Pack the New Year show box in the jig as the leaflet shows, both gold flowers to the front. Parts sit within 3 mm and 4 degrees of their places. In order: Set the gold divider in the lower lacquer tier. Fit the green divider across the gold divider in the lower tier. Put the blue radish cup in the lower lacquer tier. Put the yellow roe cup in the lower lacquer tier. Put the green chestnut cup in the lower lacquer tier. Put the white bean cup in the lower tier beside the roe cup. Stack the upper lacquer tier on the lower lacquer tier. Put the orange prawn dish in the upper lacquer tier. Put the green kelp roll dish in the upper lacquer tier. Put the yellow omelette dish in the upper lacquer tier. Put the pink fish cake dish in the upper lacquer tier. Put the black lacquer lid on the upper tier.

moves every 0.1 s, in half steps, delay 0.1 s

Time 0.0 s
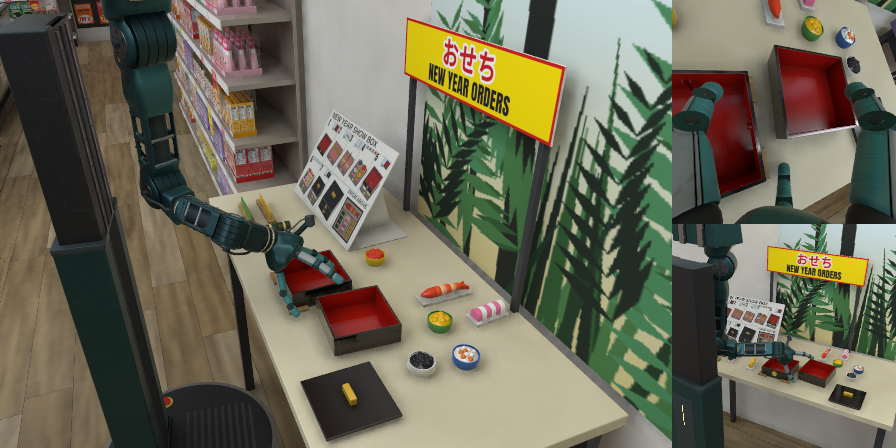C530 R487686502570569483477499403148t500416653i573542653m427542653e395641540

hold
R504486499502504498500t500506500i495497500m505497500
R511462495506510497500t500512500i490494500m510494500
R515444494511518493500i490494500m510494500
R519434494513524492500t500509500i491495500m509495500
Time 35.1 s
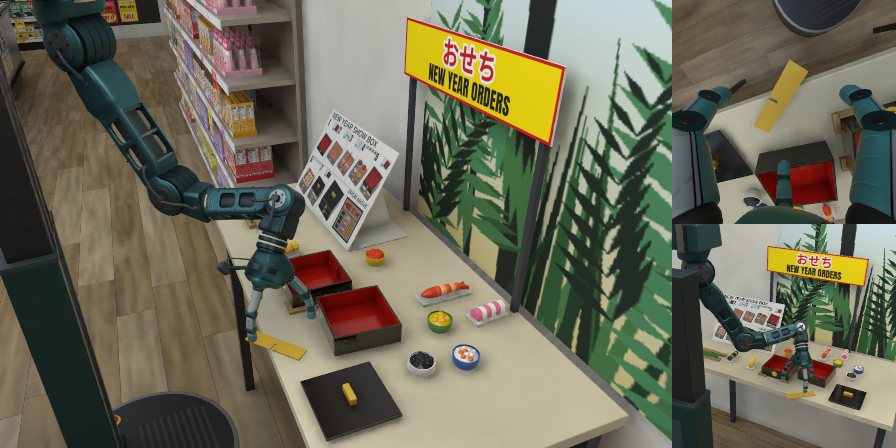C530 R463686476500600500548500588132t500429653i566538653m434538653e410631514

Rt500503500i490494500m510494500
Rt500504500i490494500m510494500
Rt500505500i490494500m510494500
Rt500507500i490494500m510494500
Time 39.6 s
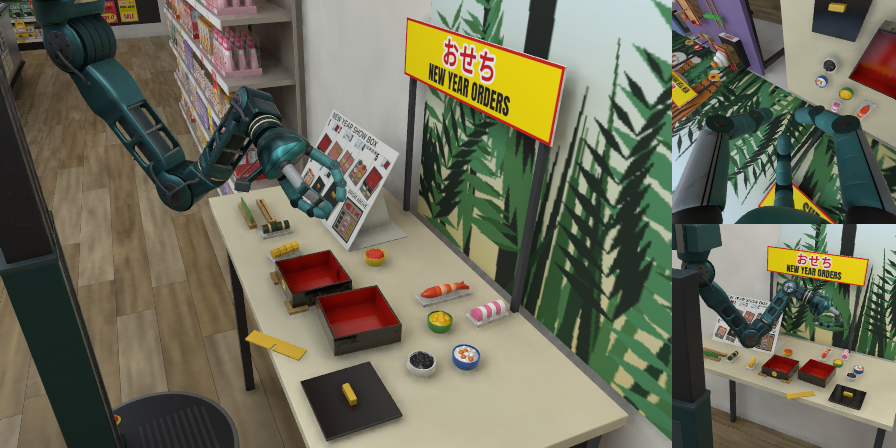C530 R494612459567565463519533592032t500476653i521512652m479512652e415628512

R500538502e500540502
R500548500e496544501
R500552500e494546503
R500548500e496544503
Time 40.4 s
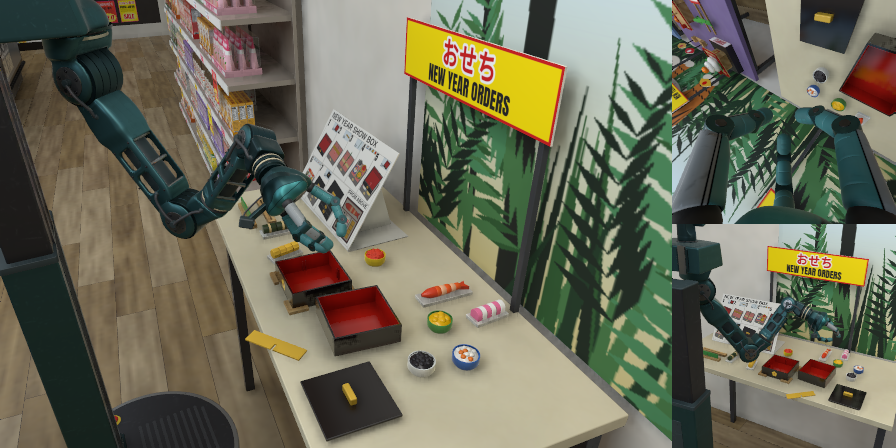C530 R494631459567565463519533592032t500476653i521512652m479512652e415646512

R500540500e500542500
R500542500e498542502
R500538500e500540502
R500538500e500540502
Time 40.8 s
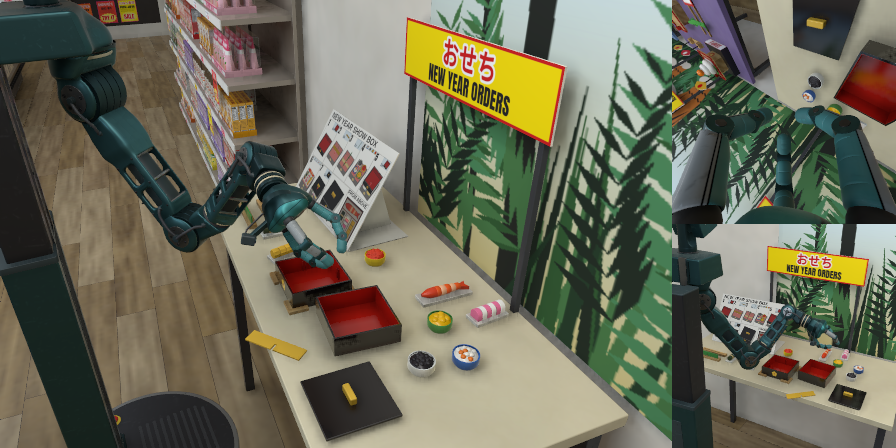C530 R494640459567565463519533592032t500476653i521512652m479512652e415655512

R500538500e500540502
R500538500e500540502
R500536500e500540500
R500540500e500540502
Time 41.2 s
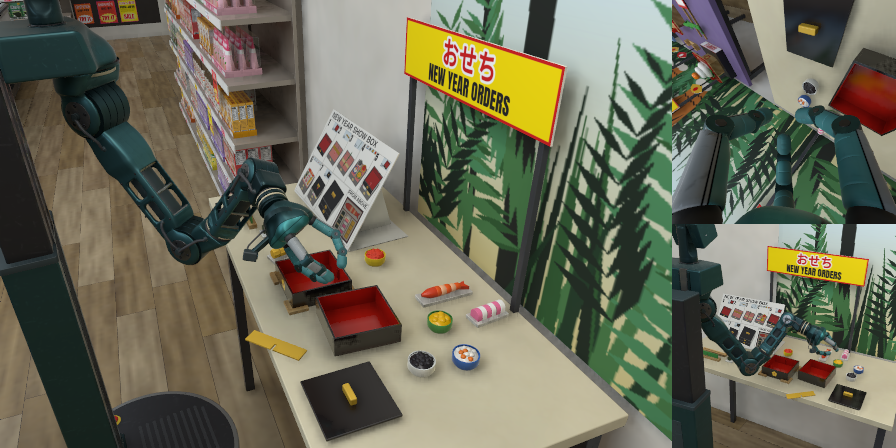C530 R494648459567565463519533592032t500476653i521512652m479512652e415663512

R500538500e500540502
R500540500e500540502
R500538500e500540502
R500538502e500540502
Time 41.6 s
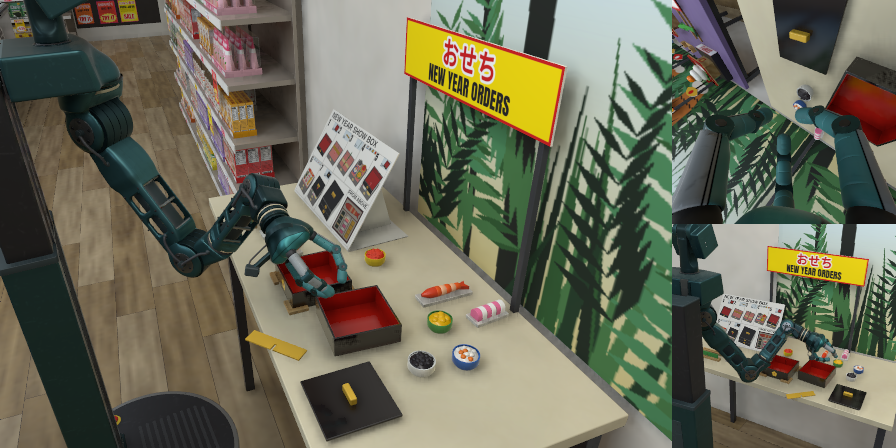C530 R494656459567565463519533592032t500476653i521512652m479512652e415672512

R500538502e500540502
R500540500e500540502
R500538500e500540500
R500538500e500540500
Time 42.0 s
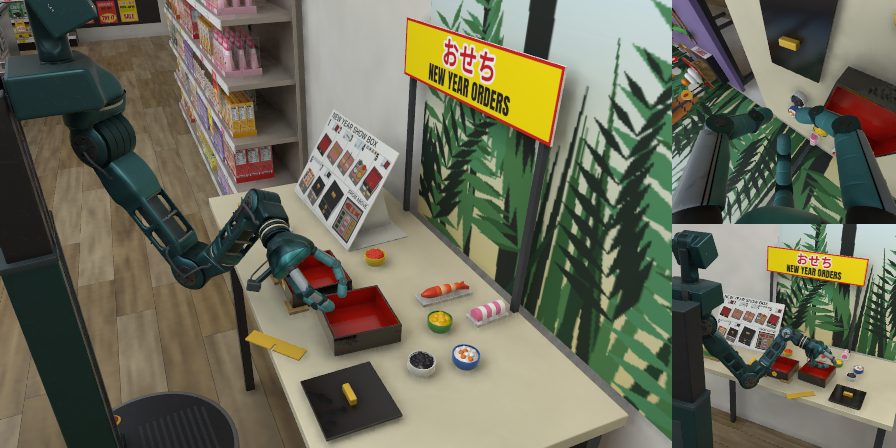C530 R494666459567565463519533592032t500476653i521512652m479512652e415682512

R500538500e500540500
R500532500e504538499
R500522500e506532499
R500512500e504518499
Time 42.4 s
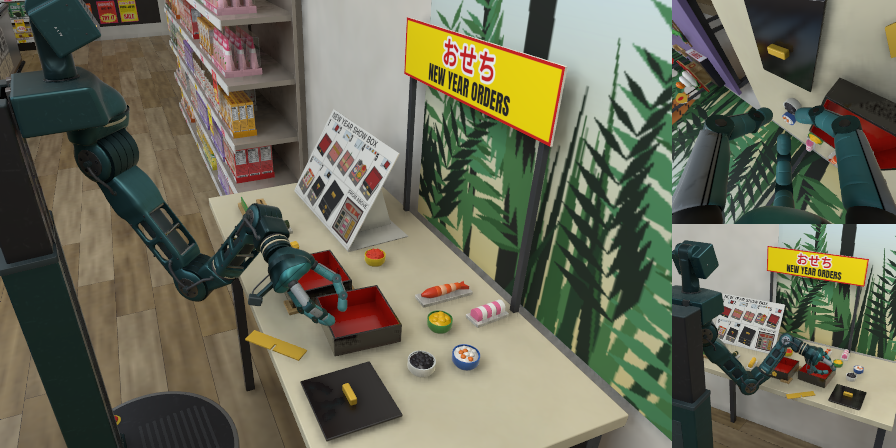C530 R494673459567565463519533592032t500476653i521512652m479512652e415689512

hold
hold
R492500499498504482500
R486502496499508464500
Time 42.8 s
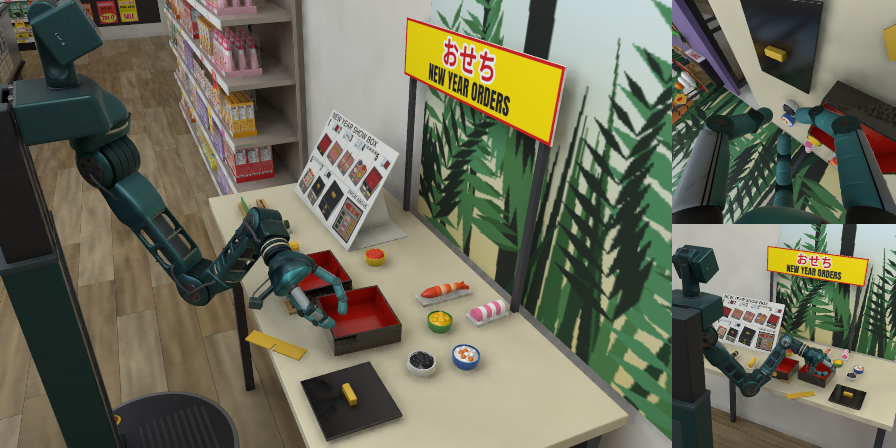C530 R494674459567565463519533592032t500476653i521512652m479512652e416691512

R476500495507512446500
R471496492517514436500
R467496492527514431500
R469496492538510428500
